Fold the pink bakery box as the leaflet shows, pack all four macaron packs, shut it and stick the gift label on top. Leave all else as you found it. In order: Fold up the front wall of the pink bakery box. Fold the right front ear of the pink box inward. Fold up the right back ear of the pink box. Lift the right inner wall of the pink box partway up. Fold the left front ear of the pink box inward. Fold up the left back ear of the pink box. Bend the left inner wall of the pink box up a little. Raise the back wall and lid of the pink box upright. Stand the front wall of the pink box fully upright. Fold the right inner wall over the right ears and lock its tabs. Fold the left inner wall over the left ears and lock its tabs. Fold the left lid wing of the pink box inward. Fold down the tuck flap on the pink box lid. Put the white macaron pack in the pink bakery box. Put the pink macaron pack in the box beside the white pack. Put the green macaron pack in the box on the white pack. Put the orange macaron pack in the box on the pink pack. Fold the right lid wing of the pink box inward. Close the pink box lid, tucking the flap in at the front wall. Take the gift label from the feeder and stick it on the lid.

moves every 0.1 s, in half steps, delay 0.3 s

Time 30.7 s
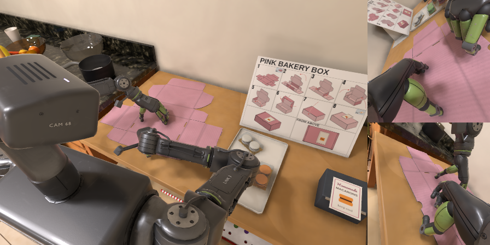C544 R447677395494598519470480593029t516516607i516578607m506544574r490540566l479539560e531643340 L452675432504600501403503522096t515512622i521394624m505398625r487393622l472396602e365620401

Lm501507503
Lm501505503
Lm501504502
Rt502499500 Lt500498501m500503502
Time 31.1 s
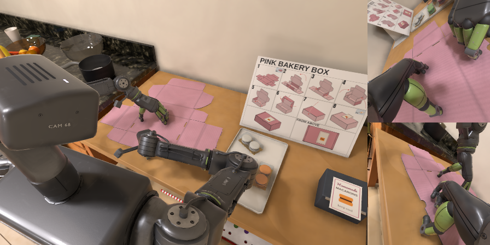C544 R447678395494598519470480593028t515517606i516578607m506544574r490540566l479539560e531643340 L452675432504600501403504522096t514510622i521394624m505400626r487393622l472396602e364620401

Lm500502502
Lt501498501m500500502
Rt502498501 Lm500499502
R504508506 Lm500497501
R509506518 L492534494497502510500t502498500m500496501
R515504529502500500500 L492534492m500495501
R515504525506500498500 L493534490m500494501
R511502515514500495500 Lt503500501m501494501
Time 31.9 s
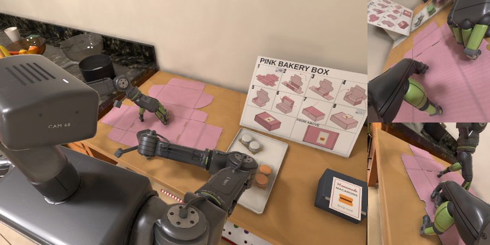C544 R447678395494598519470480593030t516516607i516578607m506544574r490540566l479539560e531643340 L451675432504600501403504523096t514509623i521394624m505400626r487393622l472396602e364620401

R509498512524502491500t497502499 Lt505500501m501493501
R509494510533502488500t496504499e500510494 Lm502492501
R508490508537500486500t495505499e498510494 Lt506501500m502492500
R507486510537500486500t494505498e498512494 Lt506501500m503491500
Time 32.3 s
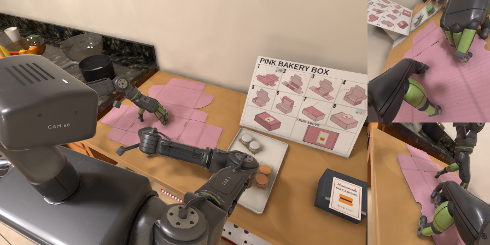C544 R448677398496597523469477592033t521513608i516578607m506544574r490540566l479539560e531643340 L451675432504600501403503523096t512508622i521394624m503398626r487393622l472396602e364620401

R507482510533500488500t493506498e496510496 Lt507501500
R507480512526500491500t492507498e498502500 Lm503493500
R509478514t491506498 Lt507500500
R511478519t492506498
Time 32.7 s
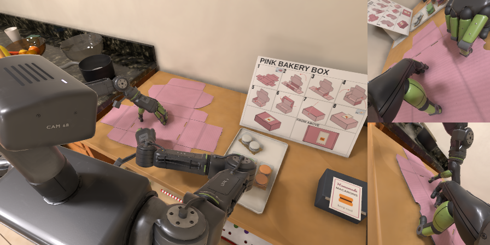C544 R448675398505590544466460585033t521513608i516578607m506544574r490540566l479539560e530645339 L451675432503600502403503522096t513508623i521394624m503395626r487393622l472396602e364620401

R515476525496502500500t492506498 Lt508500500m504496500
R515474527490500503500t493505498 Lm504500500
R515474529484500507500t494505498
R516476533482500509500 Lm503503501
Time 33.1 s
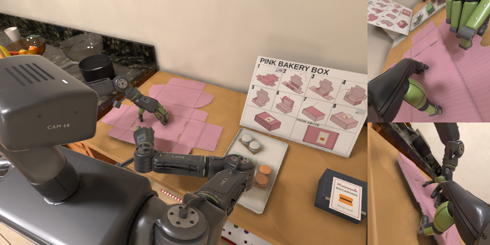C544 R449671399508584553465453581030t517516607i516578607m506544574r490540566l479539560e530644340 L451675432503600502403502523096t514509622i521394624m503389625r487393622l472396602e364620401

R516478537480500509500 Lt507499501m503505501
R518484539478500509500 Lm503506502
R520488541476500509500 Lm503507502
R520490541478500509500t498501499 Lm503508502
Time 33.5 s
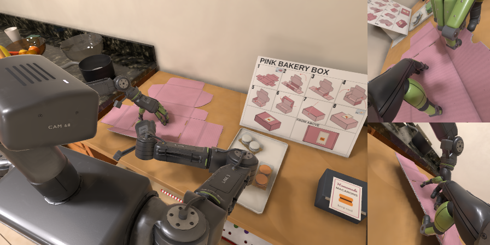C544 R450666402504590544467460585028t514518606i516578607m506544574r490540566l479539560e531640342 L451675432502600502403502523096t514510622i521394624m504387624r487393622l472396602e365620401

R520490541480500509500t499499500e506470508 Lm503508502
R524490539484498509500 Lm503509502
R541490530494498508500t499498500 Lm503510503
R559492523504500504500t500499500 Lt505497500m503511503
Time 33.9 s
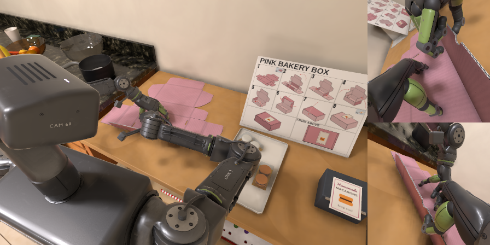C544 R453663408498596527469474591026t513520605i516578607m506544574r490540566l479539560e532634344 L451675432502600501403502523096t515511622i521394624m504389624r487393622l472396602e365620401

R567500521508502502500t500499500 Lm502512503
R563508521508500502500t499499500 Lm502513503
R555514521506500502500 Lm502514503
R543518520506500500500 Lt504497501m502515504
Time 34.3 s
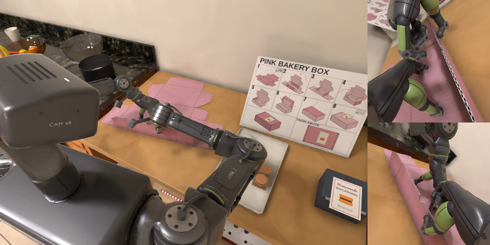C544 R460662414493597521470478593028t515518606i516578607m506544574r490540566l479539560e536631342 L452675432502600501403502523096t515511622i521394624m505389624r487393622l472396602e365619401

R531520520504500500500 Lm502516504
R519516511t499500500 Lm502517504
R503496484 Lm502517503
R488478459e514492491 Lm502518503
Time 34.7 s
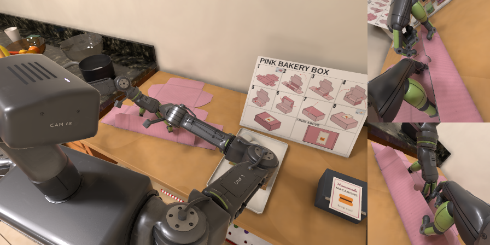C544 R470665419492596526471473592029t516517607i516578607m506544574r490540566l479539560e541633337 L452675432502600501403502523096t515512622i521394624m504389624r487393622l472396602e365620401

R479478445 Lm502518503
R479490441 Lm502519503
R479500445
R490506451 Lm502520503
